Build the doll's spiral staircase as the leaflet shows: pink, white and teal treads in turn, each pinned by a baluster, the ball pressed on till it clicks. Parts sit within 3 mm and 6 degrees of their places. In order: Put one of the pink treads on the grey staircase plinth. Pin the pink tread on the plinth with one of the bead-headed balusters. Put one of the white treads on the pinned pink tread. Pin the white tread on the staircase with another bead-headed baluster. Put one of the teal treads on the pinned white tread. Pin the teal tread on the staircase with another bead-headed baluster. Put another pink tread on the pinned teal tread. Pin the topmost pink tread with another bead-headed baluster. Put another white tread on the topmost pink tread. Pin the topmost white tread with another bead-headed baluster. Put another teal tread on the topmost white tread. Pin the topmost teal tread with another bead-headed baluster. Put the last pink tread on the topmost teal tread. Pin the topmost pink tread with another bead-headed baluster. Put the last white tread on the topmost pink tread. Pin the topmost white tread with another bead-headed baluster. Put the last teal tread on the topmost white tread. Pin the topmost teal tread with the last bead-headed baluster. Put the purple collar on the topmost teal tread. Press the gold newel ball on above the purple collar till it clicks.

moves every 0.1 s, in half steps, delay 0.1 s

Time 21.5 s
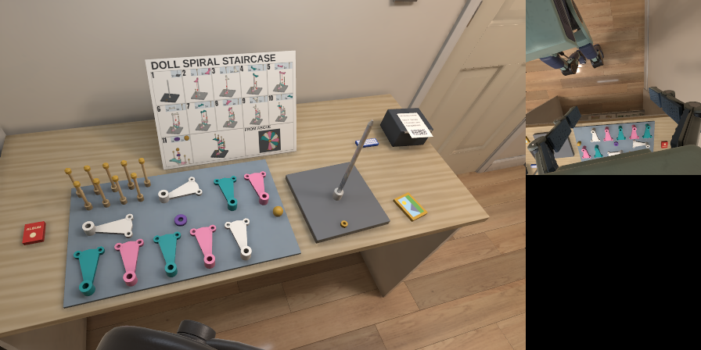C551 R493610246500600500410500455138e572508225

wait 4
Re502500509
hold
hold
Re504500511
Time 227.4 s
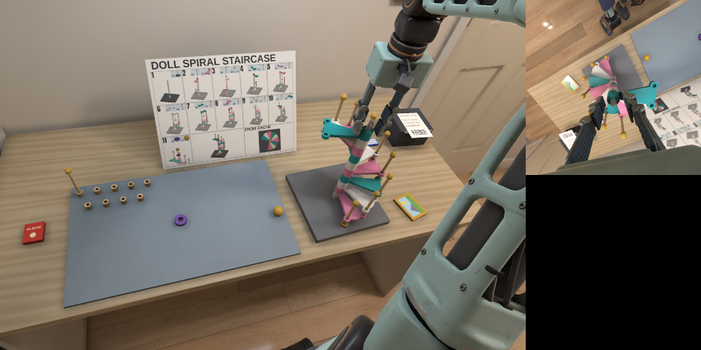C551 R571622386500600500400500494040e569527303

R496460501
R488436499500498500500
R465430499502496501490
R433444497502492501500
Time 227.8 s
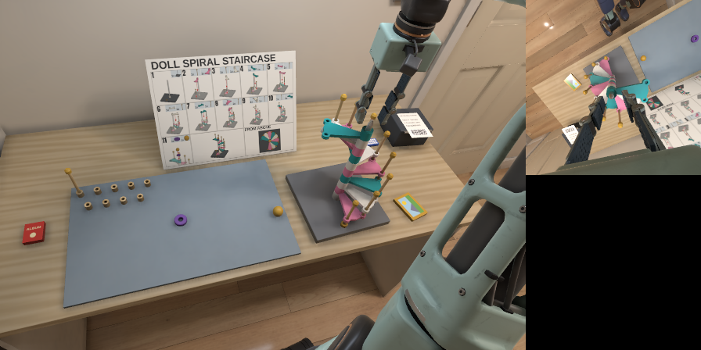C551 R569611386500600501400500493040e567524301

R405472494502488501500e470484488
R389502491502486501500e470488494
R384524492504484501500e471490501
R380532493504484501500e471494507
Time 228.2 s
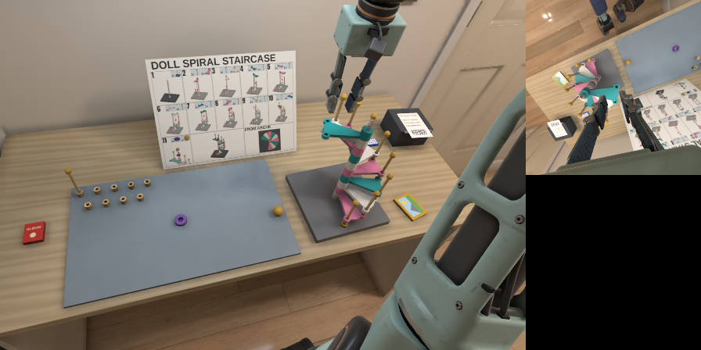C551 R547607385500600503401500484030e560521298

R380534491504486501500
R384534492503486503500
R384534492503484503500
R384534492505486503500
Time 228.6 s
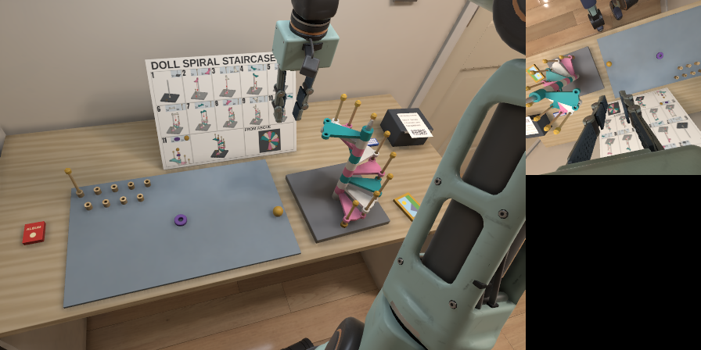C551 R521615383499600505404500472030e553520301

R384534492505486503500
R383534490503484503500e468518535
R382534492503484503500e465522538
R382534492505486503500e459524539
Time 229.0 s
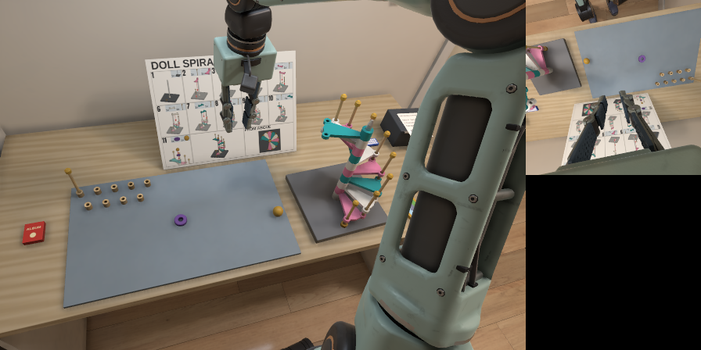C551 R495623382497600508408500461030e545523308

R382534492505486503500
R382534492503484503500
R384534492503484503500
R384534492505486503500
